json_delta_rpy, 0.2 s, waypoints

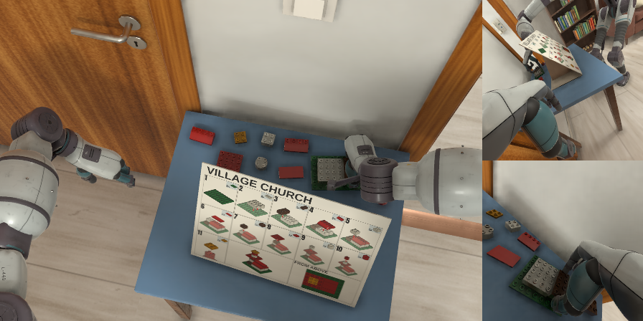R 691 -255 38, 0 0 -100, 96 -29 0, 36, tips 22 19 153, 22 96 155, 9 56 79. L 810 339 95, 0 0 -100, 40 92 0, 50, tips 21 -10 153, 21 -106 155, 9 -54 93. Base. Camera 227 138 1449, 37 -8 -93, -28 -96 -2

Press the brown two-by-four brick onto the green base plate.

{"right": {"position": {"x": 0.0, "y": 0.0, "z": -2.0}, "rotation": {"roll": 0.0, "pitch": -0.1, "yaw": 0.0}, "grip": 0.18, "thumb": {"thumb_x": 2.8, "thumb_y": 37.6, "thumb_z": -9.1}, "index": {"index_x": 5.3, "index_y": -37.0, "index_z": -9.9}, "middle": {"middle_x": 0.0, "middle_y": -0.8, "middle_z": 0.5}}, "left": {"position": {"x": -0.2, "y": -0.2, "z": 0.1}, "thumb": {"thumb_x": -0.2, "thumb_y": 0.3, "thumb_z": 0.1}, "index": {"index_x": 0.5, "index_y": -0.3, "index_z": 0.0}, "middle": {"middle_x": 0.0, "middle_y": 0.1, "middle_z": -0.7}}, "base": {"forward": -0.1, "left": 0.1, "turn_left": 0.0}}
